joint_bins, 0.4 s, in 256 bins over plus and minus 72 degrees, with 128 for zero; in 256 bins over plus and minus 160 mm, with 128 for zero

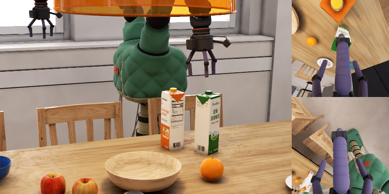R joints -22 38 11 76 -21 64 33, 573 5 1094, 0 0 -100, 0 -100 0, 102. L joints 80 27 20 44 -8 64 -92, 129 862 1036, -4 11 -99, -26 -96 -9, 87. Torso joints 283. Camera 961 2426 1372, -35 -91 -23, -93 36 1

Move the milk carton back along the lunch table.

128 128 128 128 128 128 128 255 120 109 145 150 88 96 204 253 128
